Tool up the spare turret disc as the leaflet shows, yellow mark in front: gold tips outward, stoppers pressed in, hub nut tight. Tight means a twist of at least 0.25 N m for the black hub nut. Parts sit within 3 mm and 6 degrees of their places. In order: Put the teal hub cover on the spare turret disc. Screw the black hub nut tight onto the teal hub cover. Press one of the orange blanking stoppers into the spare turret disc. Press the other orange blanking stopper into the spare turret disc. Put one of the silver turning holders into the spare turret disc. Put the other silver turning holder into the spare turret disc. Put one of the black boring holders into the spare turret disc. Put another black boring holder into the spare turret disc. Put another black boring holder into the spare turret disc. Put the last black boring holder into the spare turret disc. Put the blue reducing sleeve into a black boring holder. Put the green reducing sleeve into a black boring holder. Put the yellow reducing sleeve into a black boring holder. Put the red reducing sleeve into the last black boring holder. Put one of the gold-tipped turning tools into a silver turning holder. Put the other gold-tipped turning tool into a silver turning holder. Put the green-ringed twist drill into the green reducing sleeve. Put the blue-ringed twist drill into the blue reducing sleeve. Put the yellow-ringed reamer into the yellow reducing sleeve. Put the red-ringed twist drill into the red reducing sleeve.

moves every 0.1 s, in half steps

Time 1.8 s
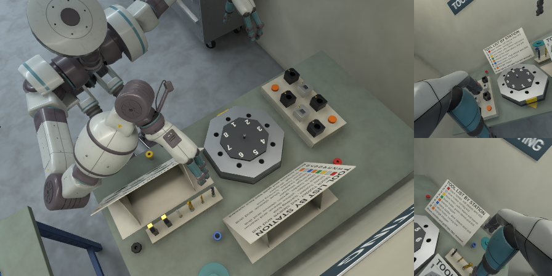C562 R468693338500600500571500429119t521487652i530630654m506630655e369713323 L515695474500600501428499570119t521514652i530370654m506370654e477699589

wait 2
R500502500 L500502500
Re496498501 Le501500502
hold
R500500500e493492500 Le501498502
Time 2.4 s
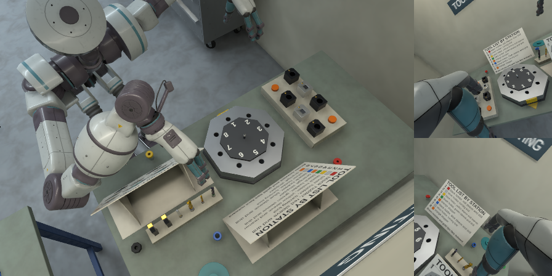C562 R468693338500600500571500429119t521487652i530630654m506630655e369713323 L515695474500600501428500570119t521514652i530370654m506370654e477699589

Re490494499 Le503500501
Re488488501 L502500499e504496502
Re488490501 Le504498502
Re488490501 Le504500502
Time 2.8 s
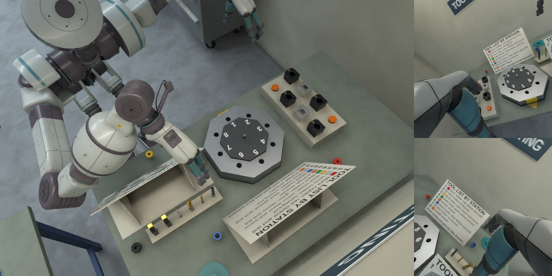C562 R468693338500600500571500429119t521487652i530630654m506630655e367711323 L515695474500600501428499570119t521514652i530370654m506370654e478698589

Re488490501 Le503500501
Re487486502 Le504502499
Re484486501 Le504504499
Re484482501 Le503504498
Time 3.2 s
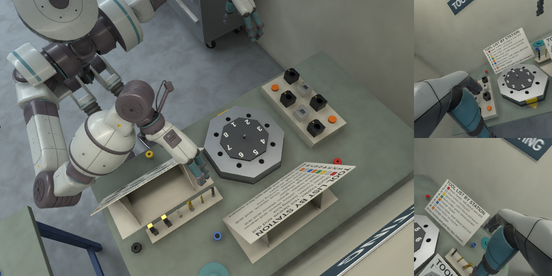C562 R468694338500600500571500429119t521487652i530630654m506630655e364708324 L515695474500600500428499570119t521514652i530370654m506370654e478699589

Re484484501 Le505506497
R502502499e485484503 L500502500e504508495
Re484482501 Le504510495
Re484484501 Le503508493
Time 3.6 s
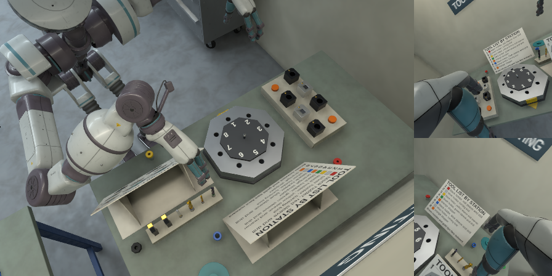C562 R468694338500600500571500429119t521487652i530630654m506630655e361704324 L515695474500600500428499570119t521514652i530370654m506370654e479701588

Re485484503 Le501508494
Re485482503 Le500508493
Re485482503 Le498508494
Re485482503 Le497506492
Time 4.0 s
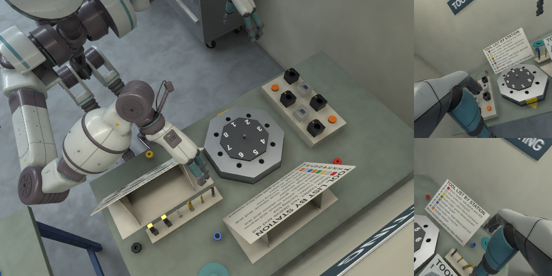C562 R468694338500600500571500429119t521487652i530630654m506630655e357700324 L515695474500600500428499570119t521514652i530370654m506370654e479703587

Re485480503 Le496504493
Re485480503 Le494504494
Re486480504 L500498500e492502496
Re484480506 Le491500497
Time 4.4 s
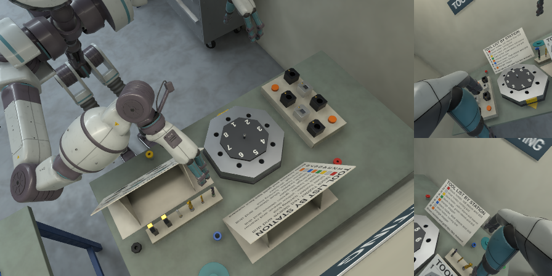C562 R468694338499600500571501430119t521487652i530630654m506630655e354696325 L515695474500600500428499570119t521514652i530370654m506370654e478704586

R500498500e486480504 Le492498498
Re489486502 Le492498498
R500500500e492488503 L500500500e494498499
R500496500e494488502 Le494496499
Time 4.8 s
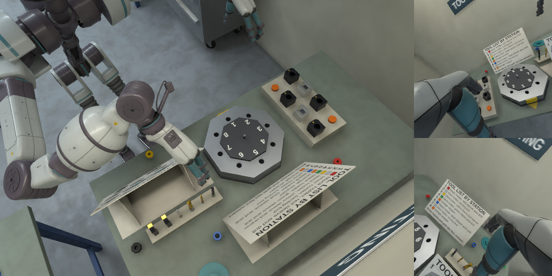C562 R468694338500600500571501429119t521487652i530630654m506630655e352692326 L515695474500600501428499570119t521514652i530370654m506370654e476704585

Re497490502 L500498500
hold
R500498500
hold
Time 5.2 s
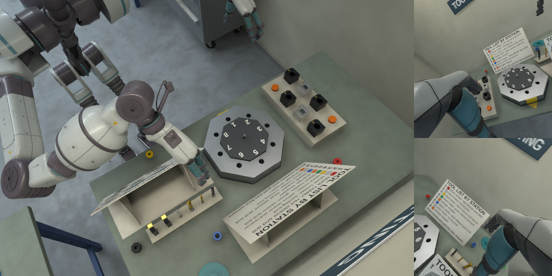C562 R468694338500600500571501429119t521487652i530630654m506630655e351692326 L515695474500600501428499570119t521514652i530370654m506370654e476704585

hold
hold
hold
B503502500
B512509500
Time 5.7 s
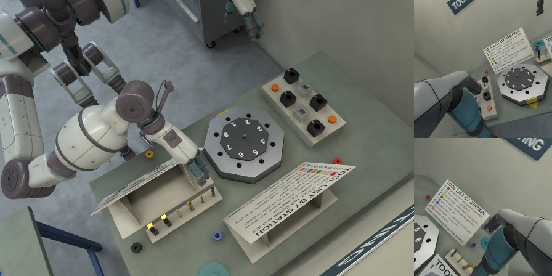C562 R468693338500600500571500429119t521487652i530630654m506630655e352691326 L515695474500600501428499570119t521514652i530370654m506370654e476704585

B524518500
B534524499
B538527499
B535526500
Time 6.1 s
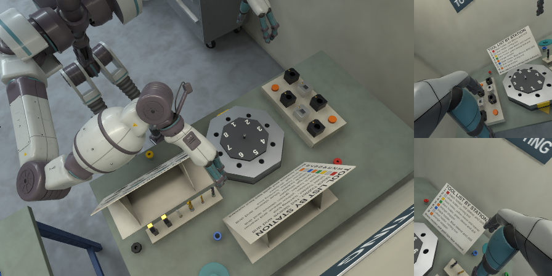C562 R484694335500600500571500429119t521486652i530630654m506630655e367692324 L531695471500600501429499570119t521514652i530370654m506370654e492704583

B527521500
B515511500
hold
hold
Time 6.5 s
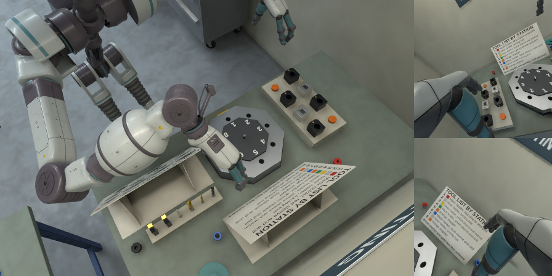C562 R495694334499600500571501429119t521486652i530630654m506630655e377691323 L541696470499600501429499570119t521514652i530370654m506370654e502703581

hold
hold
hold
hold
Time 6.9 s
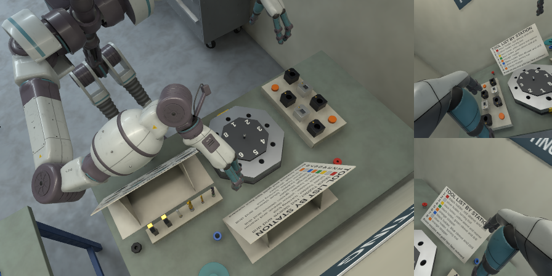C562 R493694334500600500571500429119t521486652i530630654m506630655e376691323 L539695470500600501429499570119t521514652i530370654m506370654e501704581

hold
hold
hold
hold
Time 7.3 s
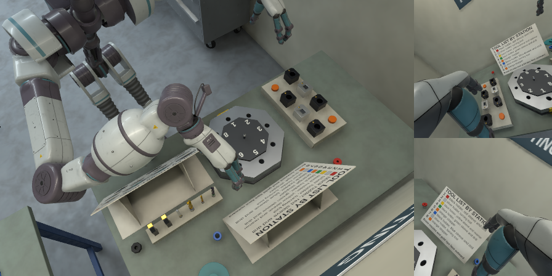C562 R493693334500600500571500429119t521486652i530630654m506630655e376691323 L539695470500600501429499570119t521514652i530370654m506370654e501704581

hold
hold
hold
hold
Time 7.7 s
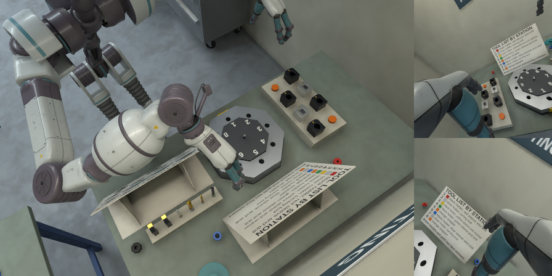C562 R493693334500600500571500429119t521486652i530630654m506630655e376691323 L540695470500600501429499570119t521514652i530370654m506370654e501704581

hold
L510512493
L523524484
L540542473
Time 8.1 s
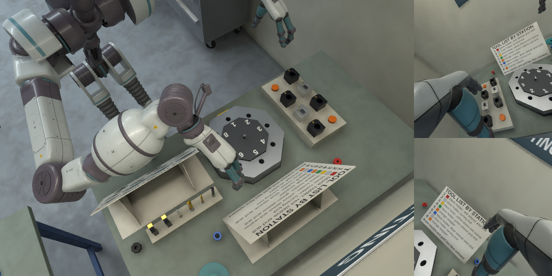C562 R493693334500600500571500429119t521486652i530630654m506630655e376691323 L543698468500600501429499570119t521514652i530370654m506370654e501703581

L552556463
L560568457e512508482
L564570455e515526468
L566572451
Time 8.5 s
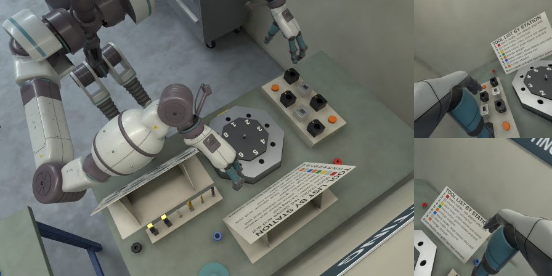C562 R493693334500600500571500429119t521486652i530630654m506630655e376691323 L556713459499600502429498570119t521514652i530370654m506370654e504704577

L567572453496500498500
L567574453
L565572454
L559568458
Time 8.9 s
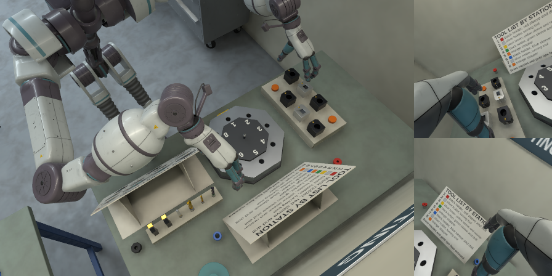C562 R493693334500600500571500429119t521486652i530630654m506630655e376691323 L569728449499600500429499570119t521514652i530370654m506370654e508714566

L549566465
L530554477
L512540489
L502520499
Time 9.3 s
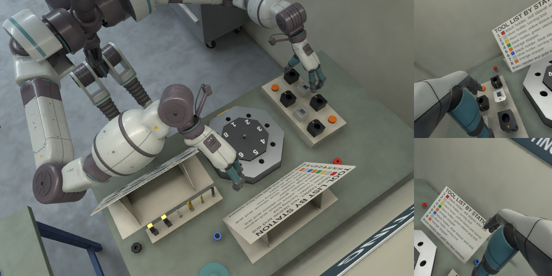C562 R493693334500600500571500429119t521486652i530630654m506630655e376691323 L575739445499600500429499570119t521514652i530370654m506370654e508720560

hold
hold
hold
hold
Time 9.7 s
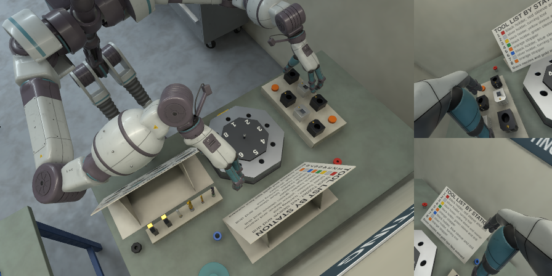C562 R493693334500600500571500429119t521486652i530630654m506630655e376691323 L575739445500600500429500570119t521514652i530370654m506370654e507721560

Le506476513
L500500500e511450524
L500498500e512438528
Le510440525
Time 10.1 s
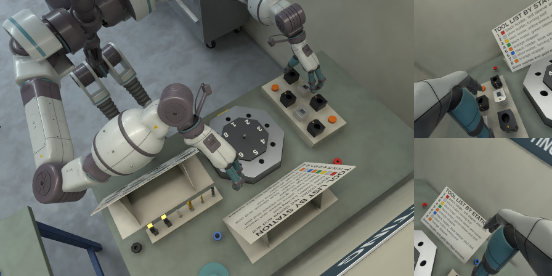C562 R493693334500600500571500429119t521486652i530630654m506630655e376691323 L575739445500600500429500570119t521514652i530370654m506370654e509712564

Le509444520
Le508446519
Le507450517
Le506454513
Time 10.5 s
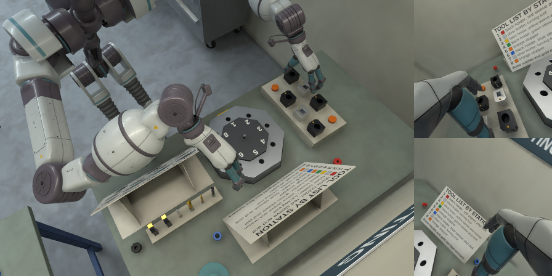C562 R493694334500600500571500429119t521486652i530630654m506630655e376691323 L575739445500600501429500570119t521514652i530370654m506370654e511701568

Le505458511
Le502464511
hold
hold
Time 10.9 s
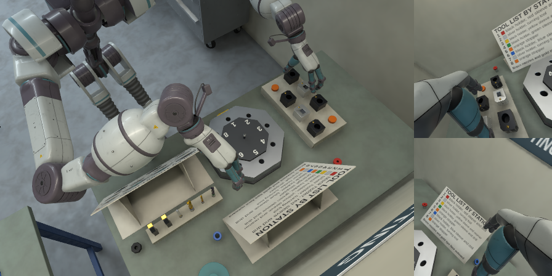C562 R493693334500600500571500429119t521486652i530630654m506630655e376691323 L575739445500600500429500570119t521514652i530370654m506370654e512694569

hold
hold
hold
Re495488496 L500500500
Re485464488
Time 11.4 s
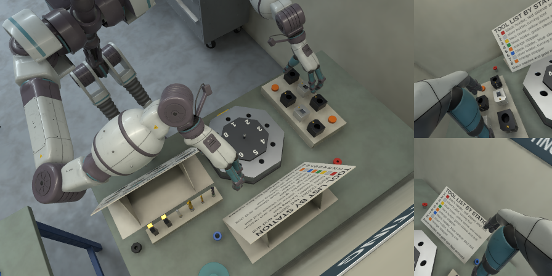C562 R493694334500600500571501429119t521486652i530630654m506630655e376690322 L575739445500600500429500570119t521514652i530370654m506370654e512694569

Re474444483
Re473436485
Re475434488
Re476436490
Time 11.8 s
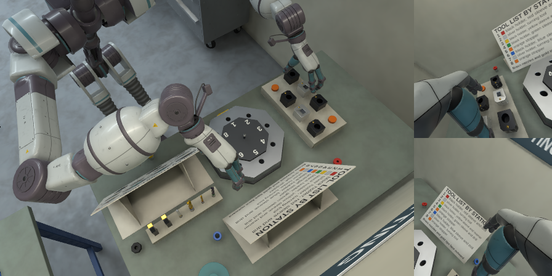C562 R493693334499600500571500429119t521486652i530630654m506630655e371678319 L575739445500600500429500570119t521514652i530370654m506370654e512694569

Re474436491
R500500500e477438494
Re479434497
Re484434501
